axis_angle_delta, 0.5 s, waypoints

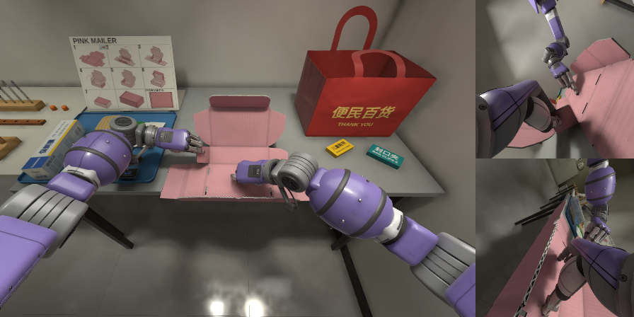R 526 -37 772, 54 -5 -84, 12 99 1, 63, tips 9 -6 124, 12 101 125, 6 44 73, -10 40 65. L 600 123 823, 35 -60 -72, 37 79 -49, 0, tips 15 -40 124, 17 -51 125, 7 -44 68, -10 -40 59. Base. Head 0 49. Camera 177 0 1265, 66 0 -75, 0 -100 0

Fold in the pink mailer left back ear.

right position: 0.1 -0.3 -1.0; rotation: -0.34 0.91 -0.25 0.8; thumb: 0.6 -0.1 0.1; index: 0.3 -0.1 0.1; middle: 0.0 0.0 0.0; ring: 0.0 0.0 0.0
left position: -2.0 -1.5 0.0; rotation: 0.77 -0.13 0.62 19.2; thumb: 0.5 -3.5 -1.9; index: 0.7 3.5 -2.1; middle: 0.0 0.0 -0.5; ring: 0.0 -0.1 -0.2
base: 0.0 0.0 0.0
